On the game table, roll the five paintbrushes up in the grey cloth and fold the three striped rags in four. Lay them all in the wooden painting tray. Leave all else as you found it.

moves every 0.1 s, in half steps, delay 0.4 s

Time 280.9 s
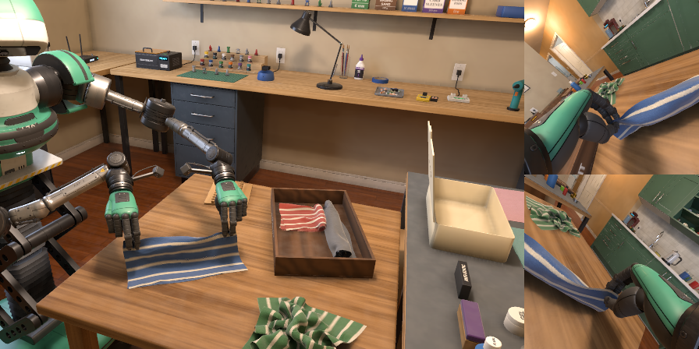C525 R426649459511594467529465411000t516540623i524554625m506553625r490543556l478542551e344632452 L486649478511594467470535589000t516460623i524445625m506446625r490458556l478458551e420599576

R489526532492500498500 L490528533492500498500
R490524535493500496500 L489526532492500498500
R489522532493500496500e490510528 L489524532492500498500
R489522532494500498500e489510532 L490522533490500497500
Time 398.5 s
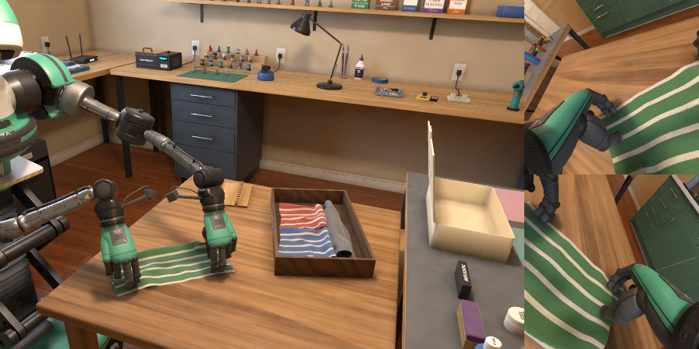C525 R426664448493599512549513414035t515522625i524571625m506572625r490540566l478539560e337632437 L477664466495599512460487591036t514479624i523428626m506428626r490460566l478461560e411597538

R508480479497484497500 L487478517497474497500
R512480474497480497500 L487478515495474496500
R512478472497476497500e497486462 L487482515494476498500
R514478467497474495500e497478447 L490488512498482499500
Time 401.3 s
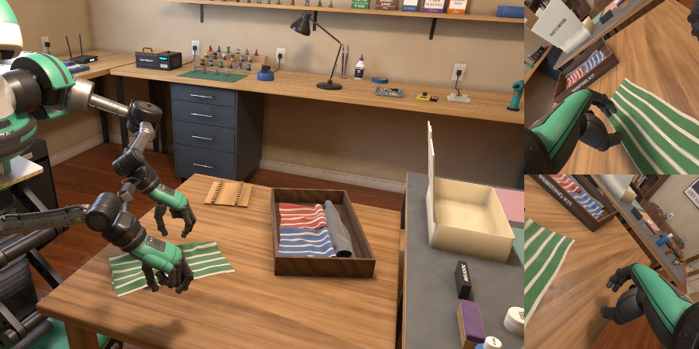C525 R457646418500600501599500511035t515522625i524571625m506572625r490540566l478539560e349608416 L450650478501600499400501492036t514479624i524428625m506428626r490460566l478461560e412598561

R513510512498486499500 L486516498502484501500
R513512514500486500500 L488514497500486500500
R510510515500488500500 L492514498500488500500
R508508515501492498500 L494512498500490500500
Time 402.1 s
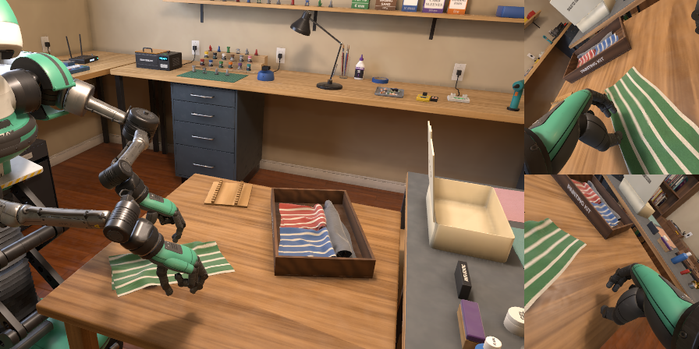C525 R463650421500600500595500531035t515522625i524571625m506572625r490540566l478539560e359599425 L444655477501600500405501468036t514479624i524428625m506428626r490460566l478461560e411602554

hold
L500504500t501506500i500494500m500494500
L500512500t501509500i500490500m500491500
L500516500
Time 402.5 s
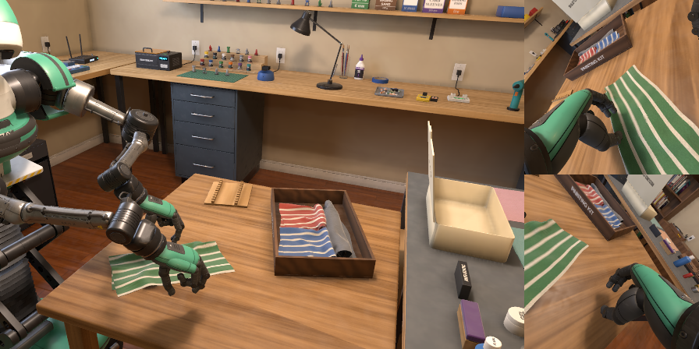C525 R464651423500600500594500534035t515522625i524571625m506572625r490540566l478539560e360597427 L443656477501600500406501466036t514479624i524428625m506428626r490460566l478461560e410603553

L500516500
L500516500
L499516502
L500514500500498500500
L500514500
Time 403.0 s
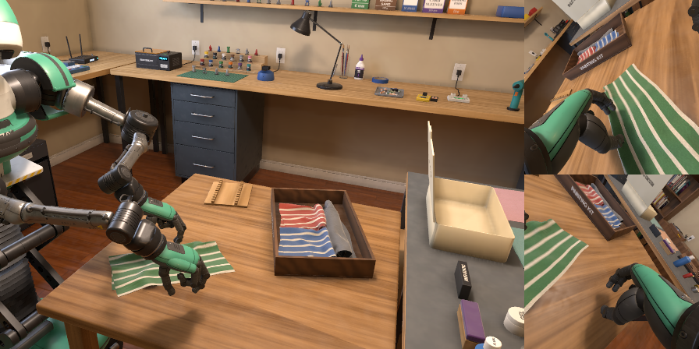C525 R464651423500600500594500534035t515522625i524571625m506572625r490540566l478539560e360597427 L443658477501600500406501466051t515486624i524420625m506420626r490460566l478461560e410604553

L500514500
L500514500
L500514500
L499514502
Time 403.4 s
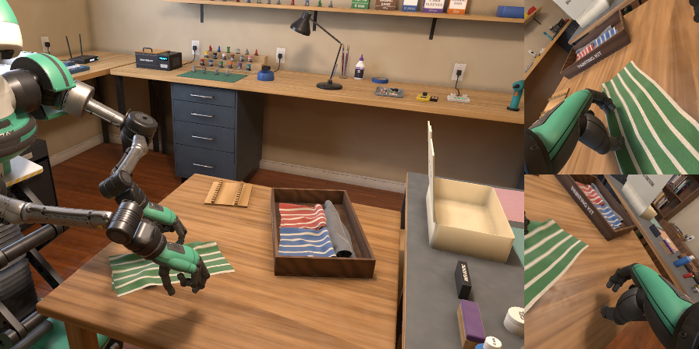C525 R464651423500600500594500534035t515522625i524571625m506572625r490540566l478539560e360597427 L443662477501600500406501465054t515487624i524419625m506419626r490460566l478461560e409605552

L499512502
L500510500
hold
Lm500499500
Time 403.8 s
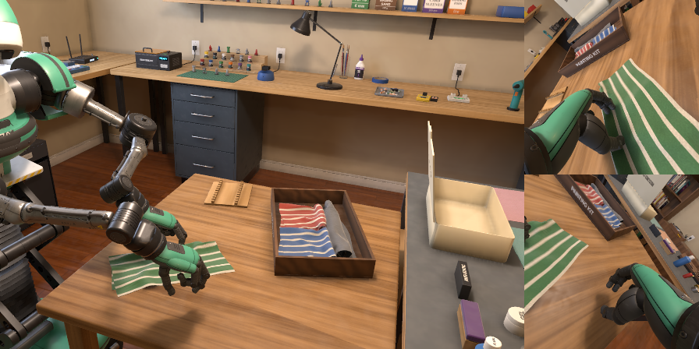C525 R464651423500600500594500534035t515522625i524571625m506572625r490540566l478539560e360597427 L443665477501600500406501465054t515487624i524419625m506419626r490460566l478461560e409607552

hold
hold
Lt500497500i500502500m500502500
Lt500495500i500505500m500505500
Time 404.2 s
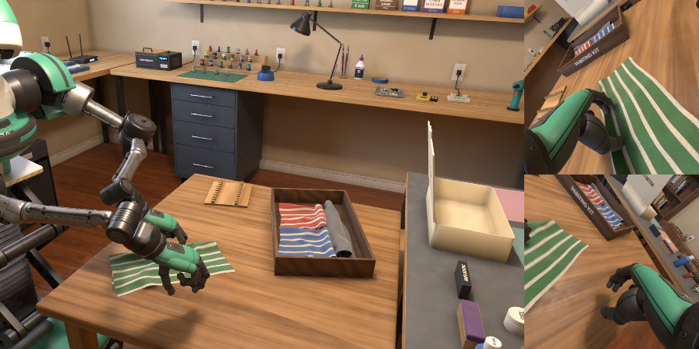C525 R464651423500600500594500534035t515522625i524571625m506572625r490540566l478539560e360597427 L444666477501600500406501465054t515488624i524419625m506419625r490460566l478461560e408607552

hold
Lt500495500i500505500m500504500
Li500504500m500504500
Lt500496500
Li500501500m500501500
Lt501492499i499503500m500502500r500500498l501500498
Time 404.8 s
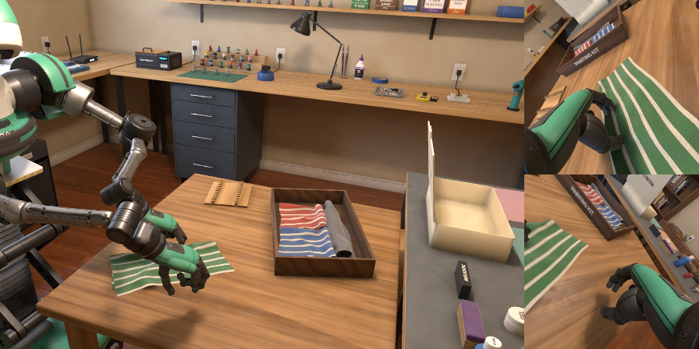C525 R464651423500600500594500534035t515522625i524571625m506572625r490540566l478539560e360597427 L443666477501600500406501465049t515486624i524422625m506422625r490460566l478461560e408607552

Lt501490499i499504500m500503500r500500497
Lm500504500r500500497l501500497
Lt500494500i500504500m500504500r500500497l501500497
Lt500497500r500500497
Lt500499500r500500497l500500498
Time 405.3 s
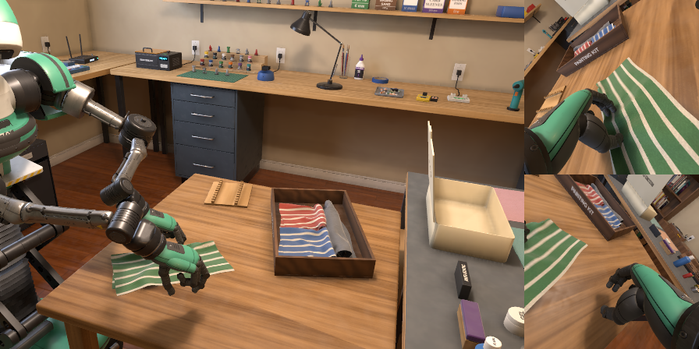C525 R464651423500600500594500534035t515522625i524571625m506572625r490540566l478539560e360597427 L443666477501600500406501465040t515481624i524427625m506426625r490460565l479461559e408607552

Lm500502500r500499498l500499498
Lt500501500l500499499
Lm500501500r500499501l500500501
Lr500500502l500500502
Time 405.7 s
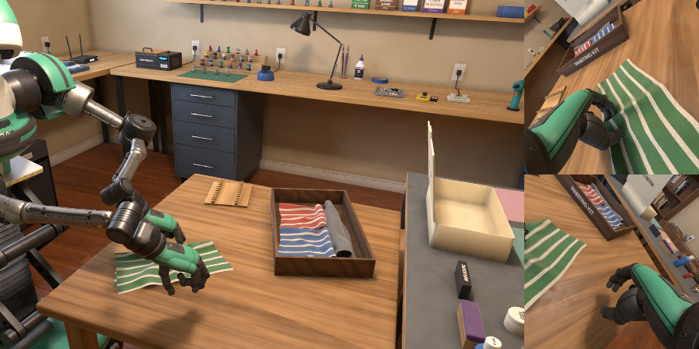C525 R464651423500600500594500534035t515522625i524571625m506572625r490540566l478539560e360597427 L444666477501600500406501465030t515475624i523431625m506430625r490460561l479461555e408607552

Lr500500503
Lt500501500l500500502
Lr499500502
Lt500496500i500503500m500502500r499500500
Lt500494499m500503499r500500497l500500498
Lt500494499i500503499
Lt500494499i500503499m500503500l501499498
Lr500500497l501499498
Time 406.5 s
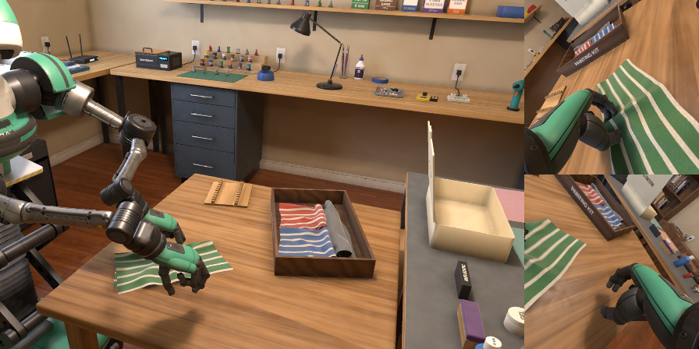C525 R464651423500600500594500534035t515522625i524571625m506572625r490540566l478539560e360597427 L444666477501600500406501465030t515476623i523431625m506431624r490459563l479460557e408607552

Li500502500l501499498
Lt500497500i500502500m500502500r500499497l500500498
Li500502500l500500498
Li500503500m500502500
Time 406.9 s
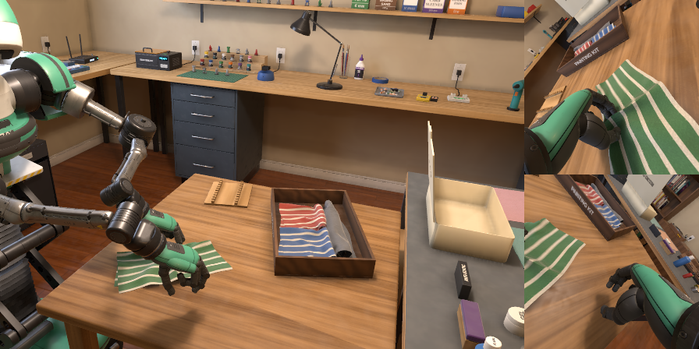C525 R464651423500600500594500534035t515522625i524571625m506572625r490540566l478539560e360597427 L444667477501600500406501465021t515470623i524434624m506434624r490459560l478460555e408607552

Lt500497500m500502500r499499499l500499498
Li499503500m500503500
Lt500497499r499499499
hold
Lt500499500i500502500r500500501l500500501
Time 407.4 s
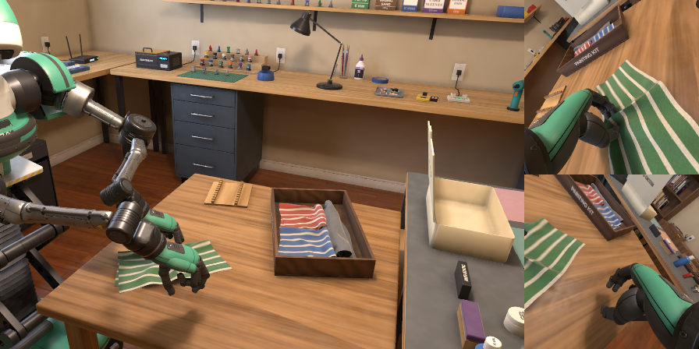C525 R464651423500600500594500534035t515522625i524571625m506572625r490540566l478539560e360597427 L444667477501600500406501465015t515467623i524437625m506437624r490458557l478459551e408607552

Lt500502501i500501500m500500501r500500502l501501502
Lt500503501i501500500r500501503l501501503
Lr500501503l501501503
Lt500503501r500501503l500501503
Lm500499501r500501503l500501503
Lr500501503
Ll501500502
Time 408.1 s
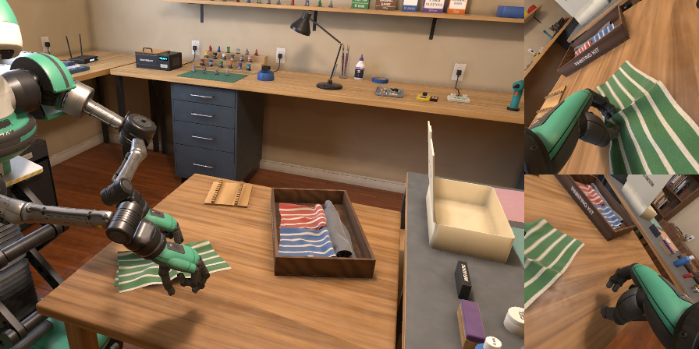C525 R464651423500600500594500534035t515522625i524571625m506572625r490540566l478539560e360597427 L444666477501600500406501465013t515466623i523439625m506439624r490458558l478459553e408607552

Lt500499500i500501500m500501500r500500502
Lt500494498i499503499m500503499r500499500l501500500
Lt501488496i499506498m500506498r500499498l500500498
Lt501486496i499507498m500506498r500500497
Lt501490497r500500497l501500498
Lm500504499r500500497l501499498
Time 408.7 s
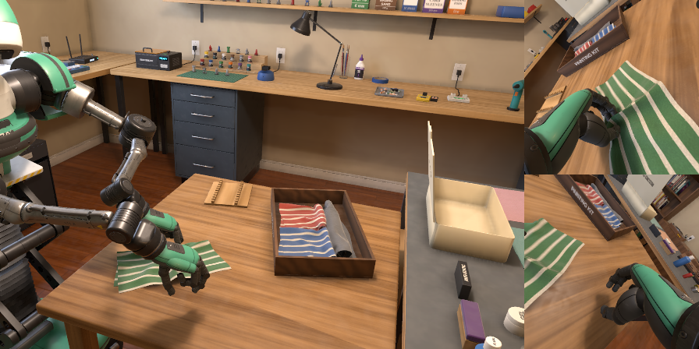C525 R464651423500600500594500534035t515522625i524571625m506572625r490540566l478539560e360597427 L444666477501600500406501465014t515468624i524439625m506439624r490460563l479460557e408607552

Lt500493498i499505499l501499498
Lr500499497l500500498
Lt500492497i499506499m499505499l500500498
Lt500491497r500499498
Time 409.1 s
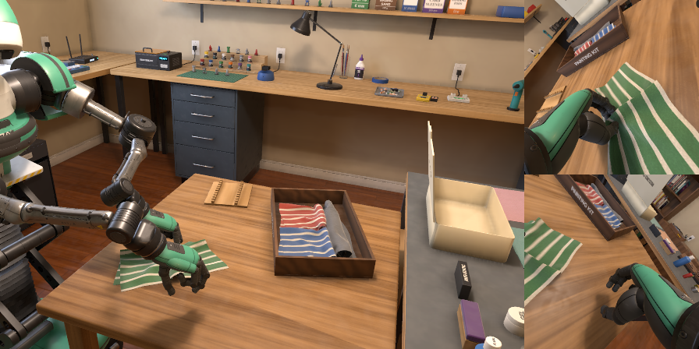C525 R464651423500600500594500534035t515522625i524571625m506572625r490540566l478539560e360597427 L444667477501600500406501465002t516460621i523442624m506443623r490459561l478460556e408607552

L498502501i499506498r500499498l500499499
Li499507498m500505498l500499499
Lt501490497r500499499
Lm500505498
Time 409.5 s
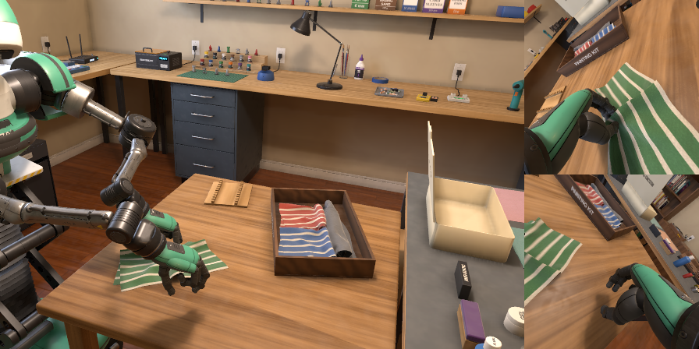C525 R464651423500600500594500534035t515522625i524571625m506572625r490540566l478539560e360597427 L444667477501600500406501465001t516460622i523443624m506443624r490458558l479460553e408607552

Lt500489496
Li499507498m500506498
hold
R499500502t500497500i500504501m500503500
R497500503 L498502499502502494500t500488496i498508498e502496499
R496500507t500497500i500503500 L496502499502502486500e502496499
R493500508500498500500m500501500 L494502500502502480500i499508497m499506497
R490500512 L494500500503500476500t500487495i499508497m499507497
R490500514 L494500500502500471500
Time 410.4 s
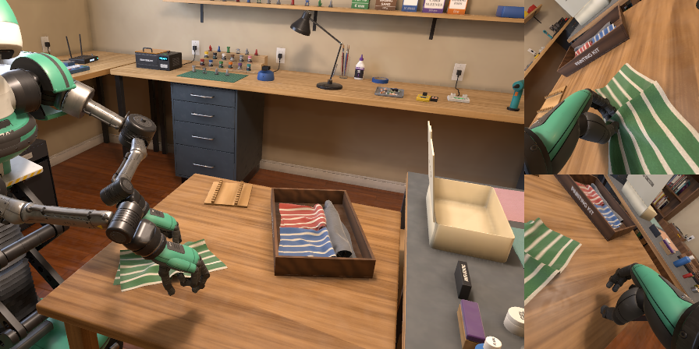C525 R464651423500600500594500534035t515522625i524572625m506572625r490540566l478539560e360597426 L444666477501600500406501465001t517460623i524444625m506445624r490457556l478459551e408607552

R491500518 L494500500503502470500
R487500523500498500500 L494500500504502472500
R484502533 L494500498504502472500
R483504543 L496500499503502474500
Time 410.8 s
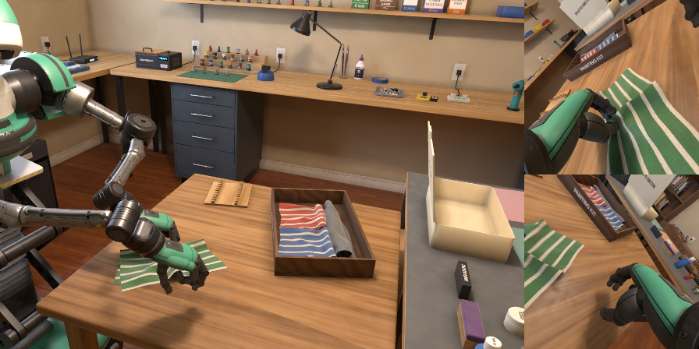C525 R463651424500600500594500535041t515519625i524575625m506575625r490540566l478539560e358601425 L443666477512599501407512466000t517460623i524444625m506445624r490457556l478459551e408607551

R483506551502500501500 L498500499502502480500
R482504555 L498500501502500486500
R481506557 L498500501501500490500
R481508557e487518500 L498500499501500490500
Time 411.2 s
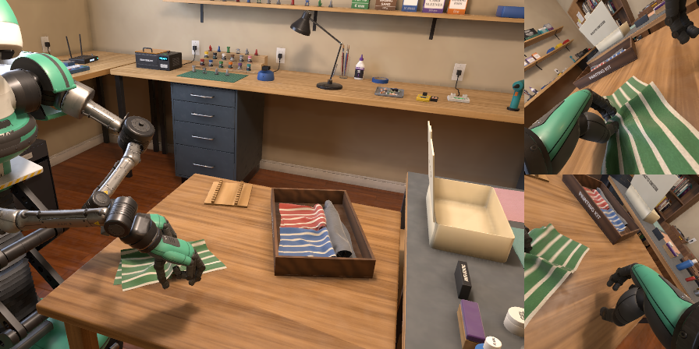C525 R460651429501600500593500536042t515519625i524575625m506575625r490540566l478539560e355606423 L443666477535594504412534468000t516459623i524444625m506446624r490457556l478459551e407609549

R482508555 L500500500501500488500
R482508553 L500500500503500490500
R483510551
R487510544
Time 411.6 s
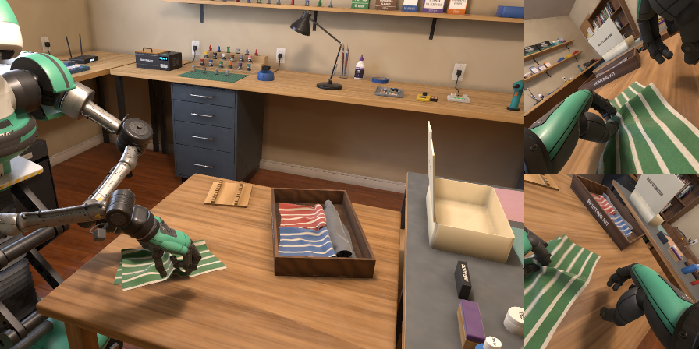C525 R457652441500600500593500536042t515519625i524575625m506575625r490540566l478539560e352611424 L443665477545589505416544469000t516459623i524444625m506446624r490457556l478459551e407610548

R489508536
R490506528
R492504519
hold
